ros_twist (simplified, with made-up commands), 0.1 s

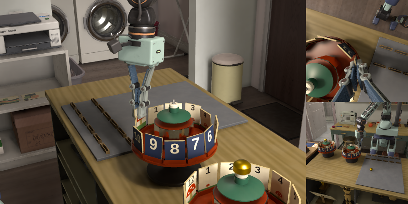R 465 -223 153, -11 -8 -99, -55 83 0, 2. Base. Camera 119 -1088 582, 37 84 -40, 91 -42 -3

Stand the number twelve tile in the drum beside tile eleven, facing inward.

twist: {linear: {x: -0.002, y: 0.000, z: -0.028}, angular: {x: 0.00, y: 0.00, z: 0.00}}
gripper: {position: 0.000}
cmd_vel: {linear: {x: 0.000, y: 0.000}, angular: {z: 0.00}}
